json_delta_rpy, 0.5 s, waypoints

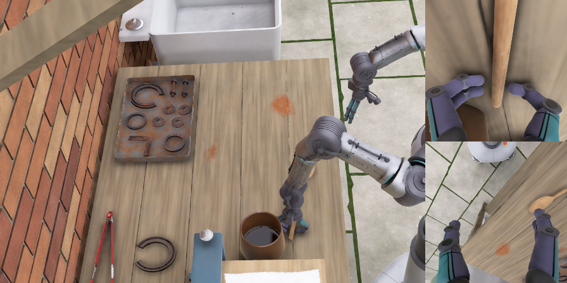R 325 8 192, 0 0 -100, 0 100 0, 83, tips 0 -50 96, 8 49 97, -8 49 97. L 271 352 -2, -8 15 -98, -86 -50 -1, 25, tips 0 19 83, 8 -18 83, -8 -18 85. Camera -475 1110 1680, 53 -38 -76, -67 -73 -10

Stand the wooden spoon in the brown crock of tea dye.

{"right": {"position": {"x": 0.6, "y": 0.3, "z": -0.2}}, "left": {"position": {"x": -0.3, "y": -0.4, "z": 0.2}, "rotation": {"roll": 0.0, "pitch": 0.2, "yaw": -0.1}, "grip": 0.20, "thumb": {"thumb_x": 0.0, "thumb_y": -4.7, "thumb_z": 0.8}, "index": {"index_x": 0.0, "index_y": 4.8, "index_z": 2.4}, "middle": {"middle_x": 0.0, "middle_y": 5.0, "middle_z": 0.0}}}
